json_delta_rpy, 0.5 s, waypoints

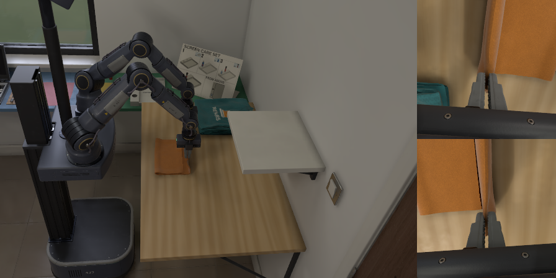R 522 -100 915, 0 6 -100, 100 -1 0, 4. L 532 110 915, 1 -6 -100, -100 0 -1, 5. Base. Camera 337 -1443 2172, 16 75 -64, 99 -13 9

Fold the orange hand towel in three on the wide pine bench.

{"right": {"position": {"x": -75.1, "y": 0.4, "z": -21.3}, "rotation": {"roll": -0.1, "pitch": 0.2, "yaw": 0.0}, "grip": 0.00}, "left": {"position": {"x": -76.1, "y": 0.6, "z": -21.6}, "rotation": {"roll": 0.1, "pitch": 0.2, "yaw": 0.0}, "grip": 0.06}}
